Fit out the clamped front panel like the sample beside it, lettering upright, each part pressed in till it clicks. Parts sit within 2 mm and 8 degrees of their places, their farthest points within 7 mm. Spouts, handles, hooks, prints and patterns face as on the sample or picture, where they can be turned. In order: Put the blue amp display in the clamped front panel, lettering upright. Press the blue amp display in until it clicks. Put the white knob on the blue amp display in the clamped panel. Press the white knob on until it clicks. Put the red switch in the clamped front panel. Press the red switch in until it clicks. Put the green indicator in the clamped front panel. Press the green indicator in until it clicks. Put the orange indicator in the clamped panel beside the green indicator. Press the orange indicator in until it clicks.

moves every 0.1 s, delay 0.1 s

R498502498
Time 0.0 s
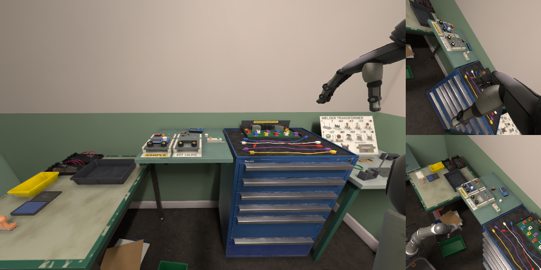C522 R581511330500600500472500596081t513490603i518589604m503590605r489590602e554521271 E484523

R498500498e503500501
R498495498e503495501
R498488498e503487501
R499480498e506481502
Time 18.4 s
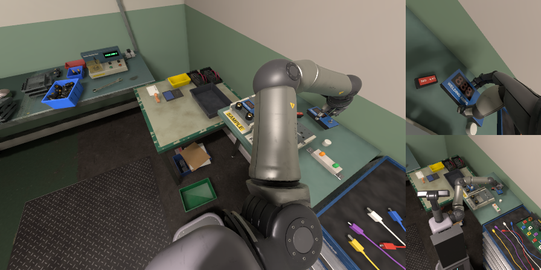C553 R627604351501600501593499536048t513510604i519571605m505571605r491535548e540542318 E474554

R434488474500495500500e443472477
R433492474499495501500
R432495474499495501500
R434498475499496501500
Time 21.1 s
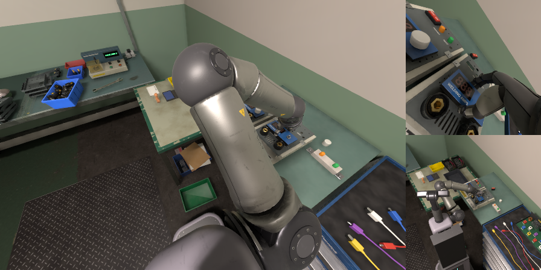C553 R581609335500600499588500547049t513510604i519571605m505571605r491536547e501528299 E474554

R499506499e502502503
R499506499e502502504
R499506499e502502504
R499505499e502502503
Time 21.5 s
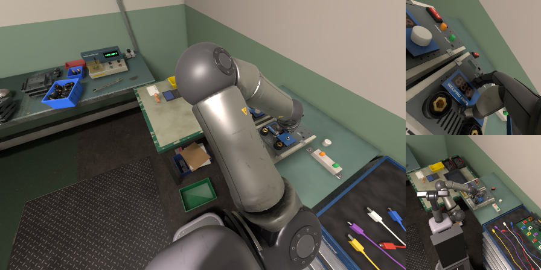C553 R581611335500600499588500547049t512510604i519571605m505571605r491536547e501528300 E474554

R499507499
R499507499
R500500500500500500500
hold
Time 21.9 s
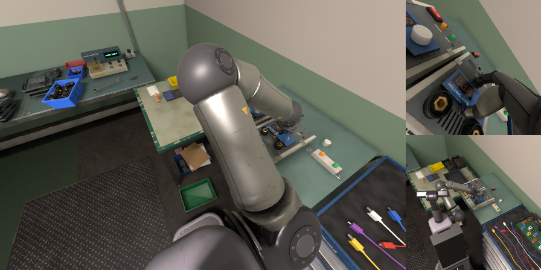C553 R581611335501600500588499547048t512511604i520571605m505571605r491536547e502528301 E474554

hold
R499500500
hold
hold
Rt501520497i499491500m501489499
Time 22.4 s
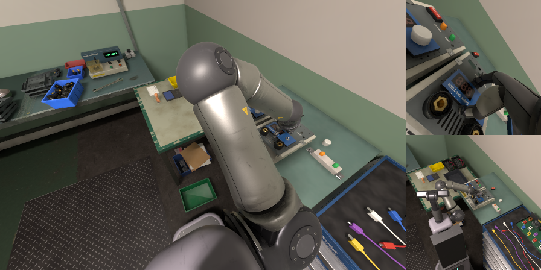C553 R581611335501600500588500547049t512510604i519572605m505571605r491536547e502528300 E474554

R499500499t501509499i500496500m500495499
R499499499t500499500i500501500m499500500
R499498499500500501500t500498500i500502500m499502500
R499496499t500497500i500503500m500503500
R499494499t500497500i500504500m500504500
R499493499t500497500
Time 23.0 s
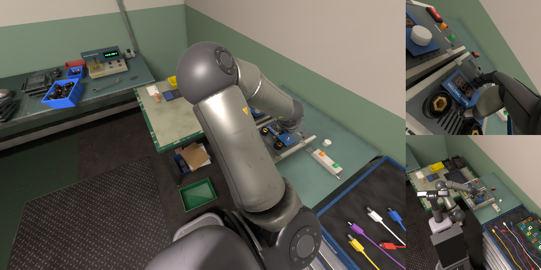C553 R581610335500600500588500547055t512507604i520574605m505574605r491536547e502528300 E474554

R499493500t500496500i500499500m501500500r500499504
R499493500t500504500m501497500r500498509
Rt500513500i500490500m500489500
R499498499i500489500m500488500
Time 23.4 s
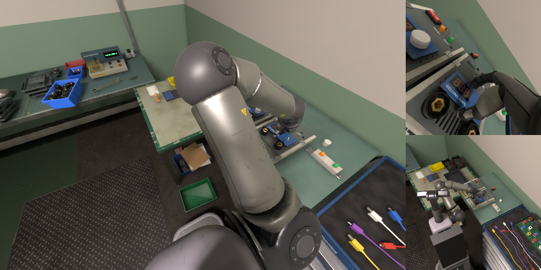C553 R581608335500600500588500547055t512507604i520574605m505574605r491534553e501528299 E474554

Rt500511500i500489500m500488500
Rt500503500i500493500m500499500
Rt500502500i500499500m500501499
R498500498i500499500m500498499
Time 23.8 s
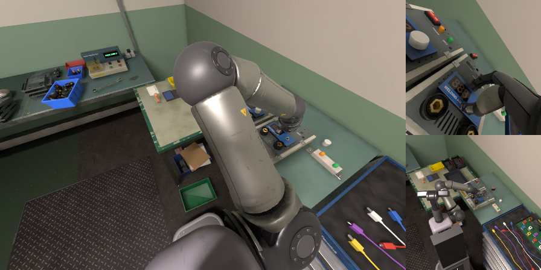C553 R581608335500600500588500547036t512518604i520564606m505567606r491534555e501528299 E474554

Rt501505499i500495499m500494499r500500499
Rr500500498
R499501499r500500498
Rr500500498
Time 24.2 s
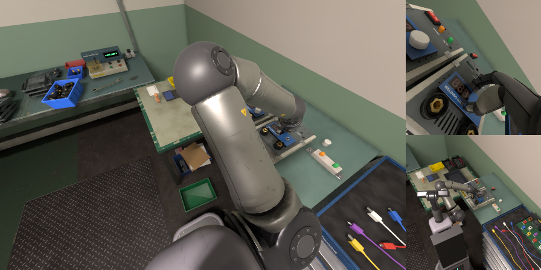C553 R581608335500600500588500547029t513522604i520565605m505562605r491534554e501528299 E474554

R498502498
hold
hold
hold
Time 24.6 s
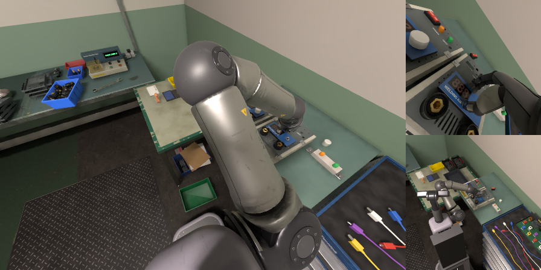C553 R581608335500600501588500547028t513523603i520565605m505561605r491534553e501527299 E474554

R499499499500500500500
hold
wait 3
Rt500503500i499493500m500498500
R499498500t500504500i500495500m500497500r500501499
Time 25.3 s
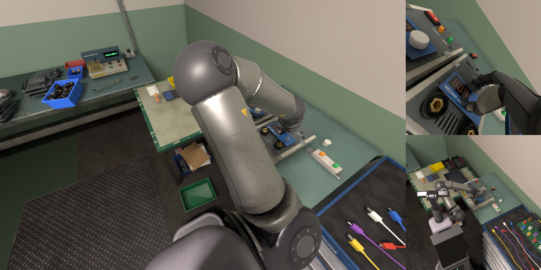C553 R581608335500600501588500547026t513523603i520561605m505561605r491534553e501527299 E474554

R499492500t500506499i500495499m500496499
R499485499t500507498i500495499m500495499r500501498
R498483499t499494501i500502501m500500501r500499504
R498485498499500500500r500499504
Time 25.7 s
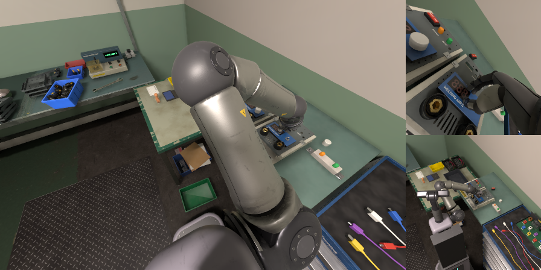C553 R581606335500600500588500547015t513529603i520555604m505557604r491535551e500527298 E474554

R499491499
Ri500501500
hold
hold
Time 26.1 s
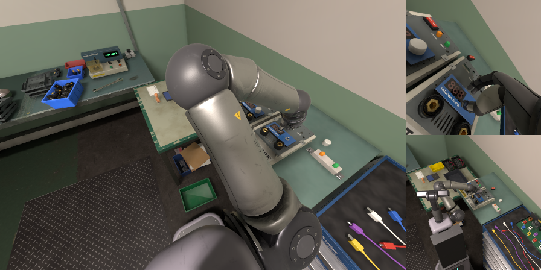C553 R581603335500600500588500547025t512521604i520558606m505558605r491534555e499528297 E474554

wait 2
R499500499
R499502499
R499504499
R499505499
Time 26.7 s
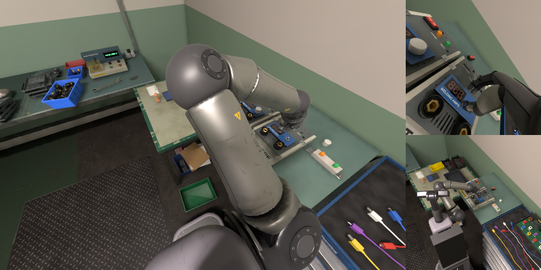C553 R581604335500600499588500547025t512521604i520558606m505558605r491534555e499528297 E474554

R499505499
R499506499
R499506499
R499506499
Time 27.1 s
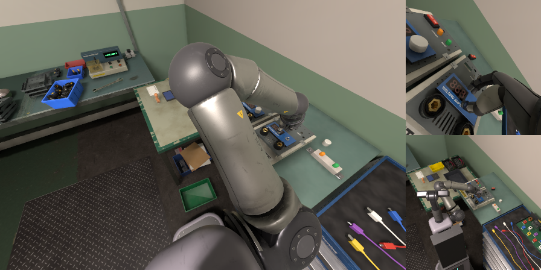C553 R581605335500600499588500547025t512521604i520558606m505558605r491534555e499527298 E474554

R499506499
R499506499
R499507499
R499506499
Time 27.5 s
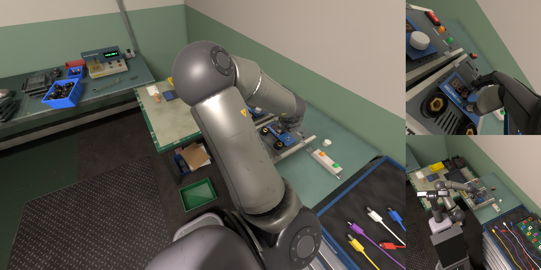C553 R581608335500600499588500547025t512521604i520558606m505558605r491534555e501527298 E474554

R499506499
R499508499e504501504
R499510499e504502505
R499512500e504502505
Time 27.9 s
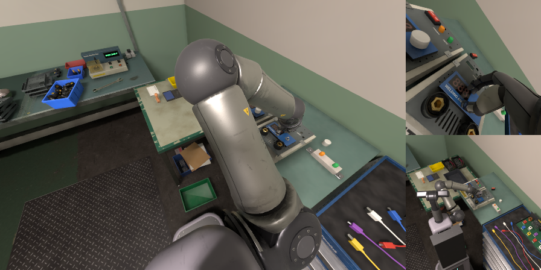C553 R581608335500600501588499547025t512521604i520558605m505558605r491534555e502527299 E474554

R499514500e505503505
R499516500i500501500e505503506
R499518500t501499501e505504507
R500520500e505505508
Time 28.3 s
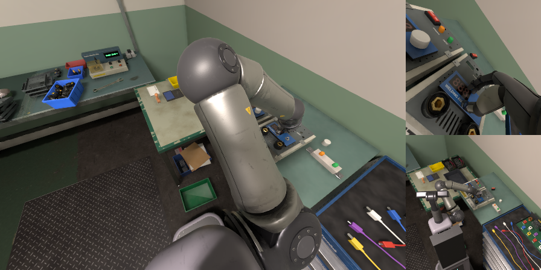C553 R582609336501600501588499547025t512521604i520559605m505559605r491534555e503527300 E474554

R502502503500500500500
Rt500498502
Rt500497502
Ri500499500
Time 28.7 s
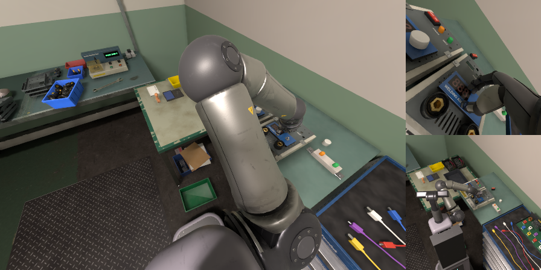C553 R582608335500600501588499547027t512519605i520559605m505558605r491534555e503526299 E474554

hold
Rt501501500
R499503501t501497500i500503500m500503500
R500500501t501493499i500507500m500507500
R502496500499501500500t501492499
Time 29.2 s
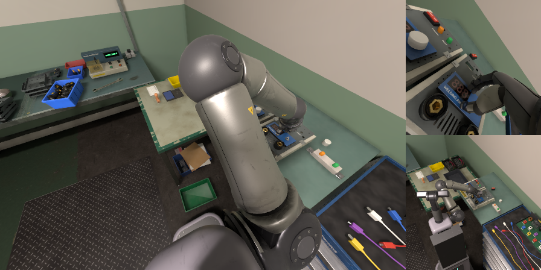C553 R582608335500600501588499547029t512519605i520560605m505560605r491534555e503526299 E474554

R509489500500503500500t501492499
R520482498500506499500
R538483495500511499500t500501500
R555488494500516499500e528513529
